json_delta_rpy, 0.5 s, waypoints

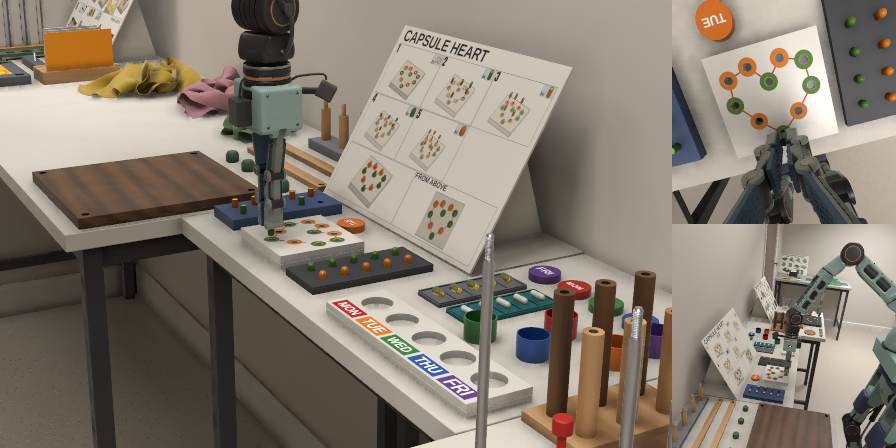R 512 -54 61, 0 -1 -100, -8 -100 1, 7. Base. Camera -197 -1340 535, 51 80 -32, 84 -54 0

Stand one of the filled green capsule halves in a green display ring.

{"arm": {"position": {"x": 0.6, "y": 0.0, "z": -15.2}, "rotation": {"roll": 0.0, "pitch": -0.1, "yaw": 0.0}, "grip": 0.00}, "base": {"forward": -0.1, "left": 0.0, "turn_left": 0.0}}
